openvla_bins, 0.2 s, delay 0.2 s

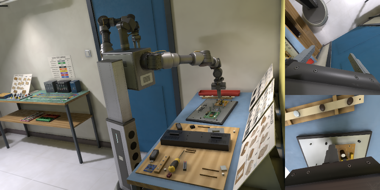R 641 16 1940, 16 94 30, 89 -1 -45, 0. L -48 -429 2159, 15 94 30, -32 -24 92, 110. Base. Camera 738, -15 -94 -30

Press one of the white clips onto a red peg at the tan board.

127 130 127 128 128 128 0 128 128 128 128 128 128 255 128 128 128
